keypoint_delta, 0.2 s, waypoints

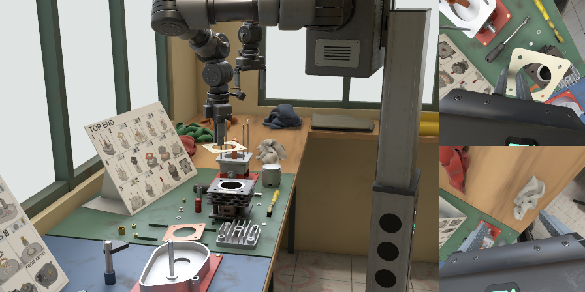R 117 346 1998, 0 100 0, 82 0 57, 110. L -8 428 1529, 0 100 0, 35 0 -94, 18. Base. Camera 1435, 0 28 96, 100 1 0

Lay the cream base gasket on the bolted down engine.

R500500500 L525462557483499502519500497 B500500500
